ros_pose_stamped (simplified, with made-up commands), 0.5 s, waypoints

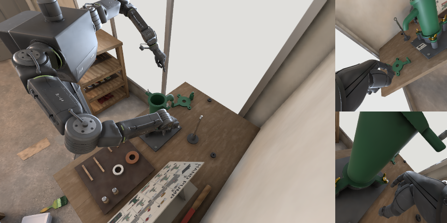R 551 -139 129, -2 -6 -100, 44 90 -7, 39, tips 13 4 105, 13 74 105, 5 37 63, -9 34 55, -18 33 50. L 429 286 203, 0 0 -100, -91 42 0, 0, tips 28 -65 80, 24 -89 104, 5 -34 54, -8 -31 49, -19 -32 46. Base. Camera 562 -610 839, -3 64 -77, 99 14 7
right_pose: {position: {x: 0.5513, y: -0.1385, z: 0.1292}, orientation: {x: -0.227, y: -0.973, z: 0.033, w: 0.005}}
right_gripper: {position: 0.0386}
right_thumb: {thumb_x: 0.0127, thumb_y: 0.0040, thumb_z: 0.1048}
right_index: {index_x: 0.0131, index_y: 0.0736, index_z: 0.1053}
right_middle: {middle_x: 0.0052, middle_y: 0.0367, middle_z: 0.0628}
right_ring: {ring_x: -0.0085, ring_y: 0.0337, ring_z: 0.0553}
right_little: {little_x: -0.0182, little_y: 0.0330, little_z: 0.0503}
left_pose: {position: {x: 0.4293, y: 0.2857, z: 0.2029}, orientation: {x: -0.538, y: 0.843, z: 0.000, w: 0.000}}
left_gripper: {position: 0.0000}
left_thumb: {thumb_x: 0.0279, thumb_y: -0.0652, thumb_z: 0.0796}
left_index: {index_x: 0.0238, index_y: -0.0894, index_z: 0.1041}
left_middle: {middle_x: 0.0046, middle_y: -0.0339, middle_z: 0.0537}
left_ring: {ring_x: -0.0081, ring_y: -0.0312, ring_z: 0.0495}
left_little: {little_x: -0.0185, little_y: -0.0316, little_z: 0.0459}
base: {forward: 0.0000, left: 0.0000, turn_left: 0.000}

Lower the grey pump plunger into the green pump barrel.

right_pose: {position: {x: 0.5810, y: -0.1343, z: 0.1792}, orientation: {x: -0.421, y: -0.907, z: 0.004, w: 0.017}}
right_gripper: {position: 0.0261}
right_thumb: {thumb_x: 0.0127, thumb_y: 0.0128, thumb_z: 0.1046}
right_index: {index_x: 0.0126, index_y: 0.0617, index_z: 0.1053}
right_middle: {middle_x: 0.0052, middle_y: 0.0367, middle_z: 0.0618}
right_ring: {ring_x: -0.0087, ring_y: 0.0328, ring_z: 0.0542}
right_little: {little_x: -0.0180, little_y: 0.0330, little_z: 0.0503}
left_pose: {position: {x: 0.4295, y: 0.2866, z: 0.2023}, orientation: {x: -0.541, y: 0.841, z: 0.001, w: -0.001}}
left_thumb: {thumb_x: 0.0279, thumb_y: -0.0653, thumb_z: 0.0791}
left_index: {index_x: 0.0244, index_y: -0.0928, index_z: 0.1024}
left_middle: {middle_x: 0.0046, middle_y: -0.0342, middle_z: 0.0540}
left_ring: {ring_x: -0.0080, ring_y: -0.0310, ring_z: 0.0499}
left_little: {little_x: -0.0178, little_y: -0.0317, little_z: 0.0466}
base: {forward: -0.0001, left: -0.0001, turn_left: -0.001}
